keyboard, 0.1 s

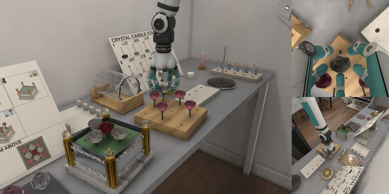R 61 338 829, 0 100 0, 63 0 -78, 54, tips 0 -35 147, 33 -11 147, 20 28 147, -20 28 147, -33 -11 147. Base. Camera 431, -1 41 91, 100 3 0

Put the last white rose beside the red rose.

> x3 thumb 0 2 0 index -1 1 0 middle -1 -1 0 ring 1 -2 0 little 1 1 0
